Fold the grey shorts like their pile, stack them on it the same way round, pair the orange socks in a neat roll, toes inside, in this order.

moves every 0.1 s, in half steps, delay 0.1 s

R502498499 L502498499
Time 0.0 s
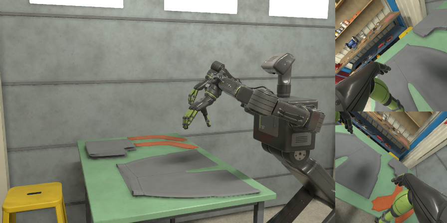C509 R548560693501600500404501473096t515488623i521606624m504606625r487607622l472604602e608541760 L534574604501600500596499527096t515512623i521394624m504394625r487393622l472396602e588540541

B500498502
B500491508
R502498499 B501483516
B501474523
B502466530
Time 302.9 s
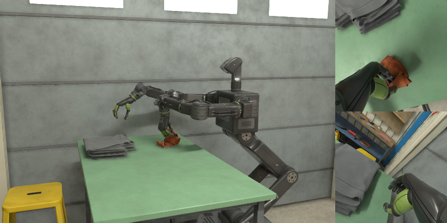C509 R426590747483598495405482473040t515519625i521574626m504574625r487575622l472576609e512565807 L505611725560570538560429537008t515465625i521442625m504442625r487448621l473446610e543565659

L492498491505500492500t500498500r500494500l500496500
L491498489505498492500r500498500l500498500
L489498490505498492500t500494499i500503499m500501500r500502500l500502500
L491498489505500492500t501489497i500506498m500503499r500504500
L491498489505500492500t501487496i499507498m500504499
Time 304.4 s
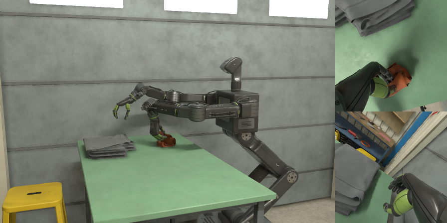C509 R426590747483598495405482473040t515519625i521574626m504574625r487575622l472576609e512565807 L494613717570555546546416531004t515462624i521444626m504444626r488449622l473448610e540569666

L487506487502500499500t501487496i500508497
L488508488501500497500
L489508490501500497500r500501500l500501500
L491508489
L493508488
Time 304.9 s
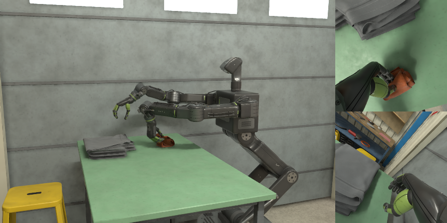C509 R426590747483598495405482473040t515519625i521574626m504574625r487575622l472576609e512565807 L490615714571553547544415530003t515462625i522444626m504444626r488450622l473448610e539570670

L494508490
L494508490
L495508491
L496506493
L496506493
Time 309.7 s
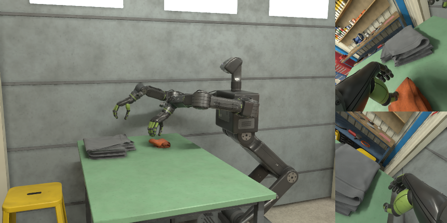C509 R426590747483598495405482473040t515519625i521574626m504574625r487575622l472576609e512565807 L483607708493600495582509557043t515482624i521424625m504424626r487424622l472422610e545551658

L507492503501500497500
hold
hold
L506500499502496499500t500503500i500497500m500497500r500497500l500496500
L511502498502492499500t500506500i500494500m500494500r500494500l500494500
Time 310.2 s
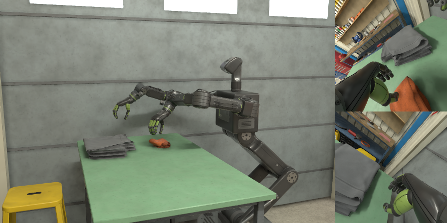C509 R426590747483598495405482473040t515519625i521574626m504574625r487575622l472576609e512565806 L484606709495600496581507558045t515483624i521423625m504423626r487423622l472420610e545551658

L512502497502492499500
L512502497502492499500t501505500i500496500m500496500r500495500l501496500
L511502495503490498500t501505500i500496500m500496500r500496500l501497500
L512504497502490496500t500505500i500495500m500495500r500495500l500496500
L512502497501490497500t500505500i500495500m500495500r500495500l500496499
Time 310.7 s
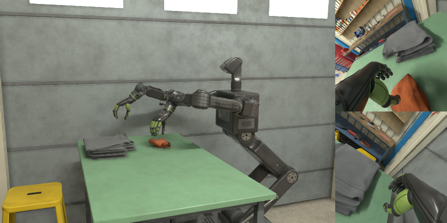C509 R426590747483598495405482473040t515519625i521574626m504574625r487575622l472576609e512565807 L487607708497600497576504565062t515492624i521415625m504415626r487414622l472412610e544552658

L511502498502492499500t500505500i500495500m500495500r500495500l500496499
L509508499503496498500t500505500i500495500m500495500r500495500l500496498
L507512500504498495500t500505500i500495500m500495500r500495500l500496498
L507514503506500494500t500505500i500495500m500495500r500495500l500496498
L505514504506500494500t500506500i500495500m500495500r500495500l499493497
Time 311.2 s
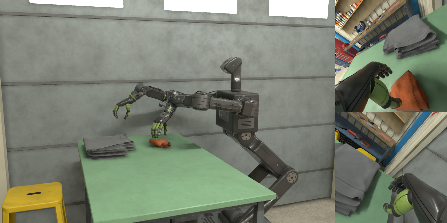C509 R426590747483598495405482473040t515519625i521574626m504574625r487575622l472576609e512565807 L489610709500600500573500568078t515499624i521407626m504407626r487406622l473409608e544554658

L506514501506500494500t500505500i500496500m500495500r500495500
L507516503504500495500i500497500l499494497
L506528501502500496500t500502500
L506536501503500498500t500499500r500501500l500497499e497516502
L506528501501500502500t500494501i500503501m500501500
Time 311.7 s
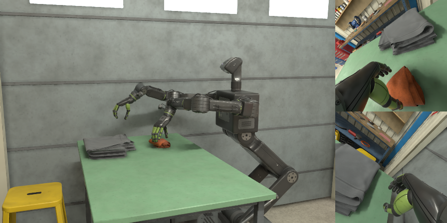C509 R426590747483598495405482473040t515519625i521574626m504574625r487575622l472576609e512565807 L490617710505600504573494568088t515504624i521402626m504402626r487402622l473405607e544557658

L507516503498500504500t500496500i500504500m500504500r500503500l499500500
L507512503498500504500t500497501i500501500m500501500r500505500l500503501
L507508503498500504500t500498499i500501499m500504499r500503500
L507504503497500502500t500497500i500503500m500504500r500503500l500502501
L505500504i500504500m500505500r500504500l500503502
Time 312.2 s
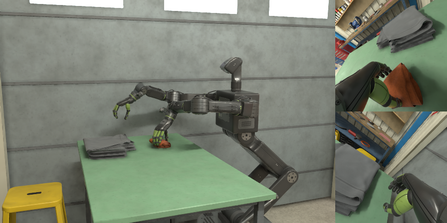C509 R426590747483598495405482473040t515519625i521574626m504574625r487575622l472576609e512565807 L491621711502600502573498568077t515498625i521406626m504407625r487406622l472406607e543559659

L507498503498500501500t500496500i500504500m500505500
L506498501499500503500i500504500m500505500r500504500l500505501
L506498501i500504500m500505500r500504500
L507498503498500501500t500497500i500504500m500505500r500504500l500505500
L507496503t500496500i500504500m500504500r500505500
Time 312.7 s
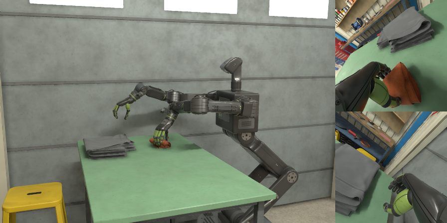C509 R426590747483598495405482473040t515519625i521574626m504574625r487575622l472576609e512565807 L492621711501600500573499568066t515494625i521413626m504415625r487413622l472413609e543559660

L507496503i500504500m500505500r500504500l500504500
Lt500496500i500504500r500505500
L506498501t500496500i500504500m500505500r500505500l500504500
L507498503t500496500i500505500m500504500r500505500
Lt500496500i500505500m500505500r500505500l500505500
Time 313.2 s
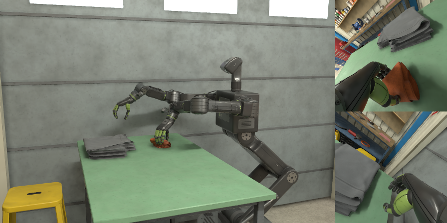C509 R426590747483598495405482473040t515519625i521574626m504574625r487575622l472576609e512565807 L493621712501600500573500568053t515489625i521419626m504422625r487421622l472419609e543559660

L504496502t500496500i500505500
L506496501499500503500t500496500i500505500m500504500r500504500l500504500
L507496503498500504500t500496500i500505500
Lt500495500
L504498502t500495500
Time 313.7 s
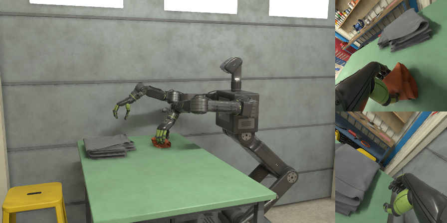C509 R426590747483598495405482473040t515519625i521574626m504574625r487575622l472576609e512565807 L494620713499600499573501568042t515483625i521426626m504427625r487426622l472424609e542558661

Lt500496499i500503499m500502499r500507500l500506500
Lt500492498i500506499m500504499l500507500
Lt500491498i500507499m500504499r500506500l500506500
Lt500494499i500504499
Lt500498500i500502500m500502500r500503500l500503500
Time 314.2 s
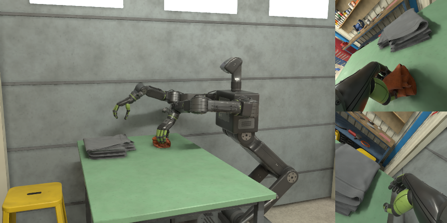C509 R426590747483598495405482473040t515519625i521574626m504574625r487575622l472576609e512565807 L494620713499600499573501568027t515474623i521433624m504431624r487434622l472432609e542558661

Lt500501501m500501501
Lt500502501i500500501l500502500
Lt500501500i500501500m500501500r500502500l500502500
Lm500502500r500503500l500502500
Li500501500
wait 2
L503494498t500500501
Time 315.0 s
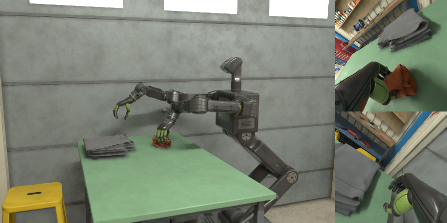C509 R426590747483598495405482473040t515519625i521574626m504574625r487575622l472576609e512565807 L494620713499600499573501568027t515476624i521433625m504434625r487438622l472436609e542558661

L503488498502502499500i500499500m500499500r500497500l500498500
L503484501503504498500i500498500m500497500r500494500l500494500
L503482501503504498500t500498500i501500500m500500501r500497499l500497500
L506482501502504496500t500497500i500501500r500497499l501497500
L506484501504504495500t500495499m500501500r500504500l501504500
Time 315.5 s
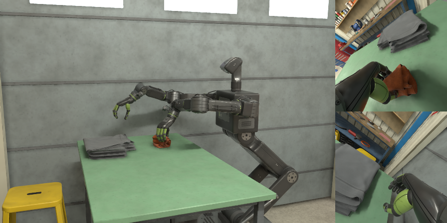C509 R426590747483598495405482473040t515519625i521574626m504574625r487575622l472576609e512565807 L494617714501600501575498566027t515475625i521433625m504433626r487434621l472431609e543557660

L506488501504506495500t500492499i499503500m500502499l500505500
L507488503504508495500r500505500
L509490506504512495500i500503499
L511492510504518495500t500497499i500503499m500502499r500502500l500502500
L512494512502520496500m500501500
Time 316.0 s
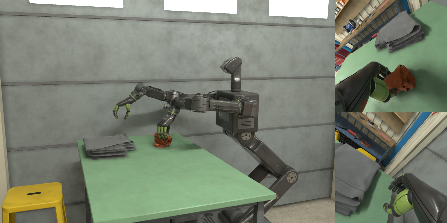C509 R426590747483598495405482473040t515519625i521574626m504574625r487575622l472576609e512565807 L496615715507600504581492558019t516469624i521436625m504435625r487439622l472437609e544556657

L513494513502520496500t500499500i500501500e505492492
L514494515504520495500r500501500
L515496517504522495500
L516498514503520493500t499499500r500501500l500501500
L513498513504518491500t499500500
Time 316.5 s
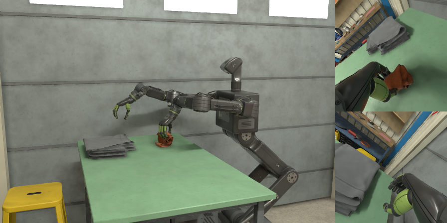C509 R426590747483598495405482473040t515519625i521574626m504574625r487575622l472576609e512565806 L499614720512599505590487541019t516469624i521436625m504435625r487440622l472438609e545555656

L513498513504518491500
L512500512504516491500
L511500510504514491500
L511500510503514493500t499500500
L511502510503512493500
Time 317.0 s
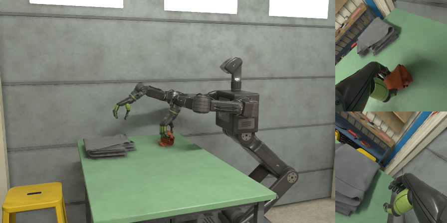C509 R426590747483598495405482473040t515519625i521574626m504574625r487575622l472576609e512565806 L502614723521598506594478527020t516470624i521436625m504435625r487440622l472439609e545557655

L510502508503512493500
L509502506501510494500
L508502505501508494500
L505500504
hold
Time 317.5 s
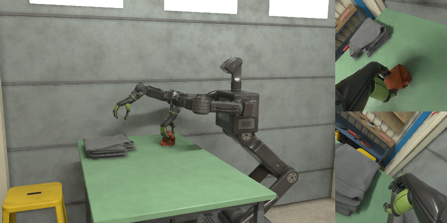C509 R426590747483598495405482473040t515519625i521574626m504574625r487575622l472576609e512565806 L504615725527596505594472518020t515471624i521436625m504435625r487440622l472439609e545558655

hold
hold
L502498499501500494500i500500501
L500500500503500486500
L500504500505502481500r500501500
L499504498503502477500t500499500i500501499m500501500l500501500
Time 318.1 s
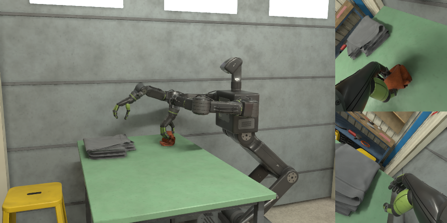C509 R426590747483598495405482473040t515519625i521574626m504574625r487575622l472576609e512565806 L504615725534594507592466518021t515471624i521435626m504435625r487440622l472439609e544559656

L499504498503500475500r500501500
L499504498505500474500
L499506498506500475500
L499506498506498475500
L498506497504498476500
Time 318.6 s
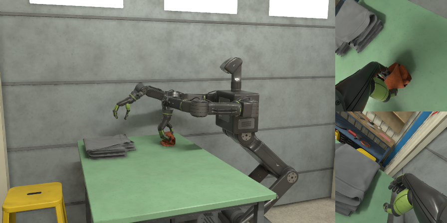C509 R426590747483598495405482473040t515519625i521574626m504574625r487575622l472576609e512565806 L504617725555583511581444516020t515471625i521436625m504436625r487441622l472440609e542563661

L496506498504498476500e491510524
L498506497504498476500
L498506497505498478500
L498506497505498478500
L499504498505500478500
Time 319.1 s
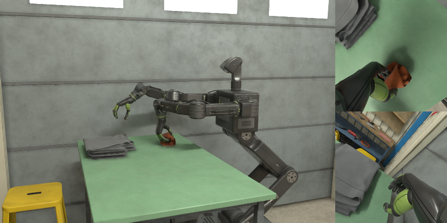C509 R426590747483598495405482473040t515519625i521574626m504574625r487575622l472576609e512565807 L503618725572568516566427514020t515471625i521436625m504436625r487441622l472440609e540567667

L498504497505500481500
L498504497503498482500
L499504498502498485500
L499502498502500487500
L501500497502500492500
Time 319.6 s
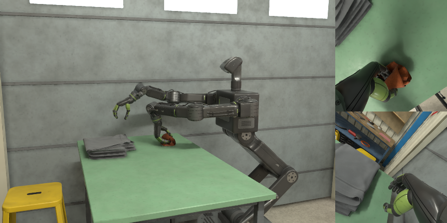C509 R426590747483598495405482473040t515519625i521574626m504574625r487575622l472576609e512565807 L502619725582554519553416512020t515471625i521436625m504436625r487441622l472440609e538570674

hold
hold
hold
hold
L496494498497498514500l500499500
L490490495494498525500t500501500i500498501m500498501r500496500l500495500
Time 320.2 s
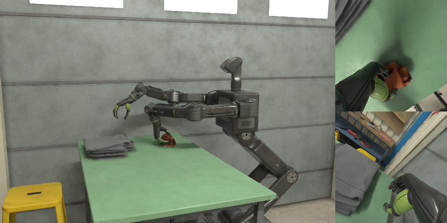C509 R426590747483598495405482473040t515519625i521574626m504574625r487575622l472576609e512565807 L502619725583553519551415512020t515471625i521436625m504436625r487441622l472440609e538570674

L486490492494498529500t500503500i500496501m500496501r500491500l500491500
L483492492494498529500t500505500i500495500m500495500r500491500l500490500
L480492491494498532500r500493500e506476475
L480490494492498533500
L485490495491498531500
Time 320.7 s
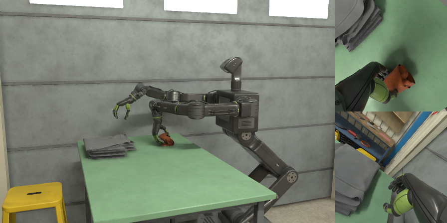C509 R426590747483598495405482473040t515519625i521574626m504574625r487575622l472576609e512565807 L496618723564575516573434518030t515476625i521431625m504431625r487431622l472428609e540564666

L491492496493498530500
L493492497494500529500
L493492497493500528500
L495494496494500525500
L498494497494500525500i500499500m500499500l501499500
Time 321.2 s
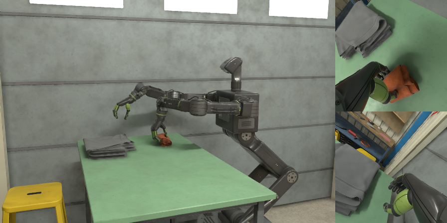C509 R426590747483598495405482473040t515519625i521574626m504574625r487575622l472576609e512565807 L492617722542590510588457522030t515476625i521430625m504431625r487430622l472428609e542560661

L499492498494500525500
L499492498494500525500t500501500m500499500r500499500l500499500
L499494498495498522500e505488492
L499494498495498522500t500502500i500499500m500498500r500498500l500498500
L499494498494500525500
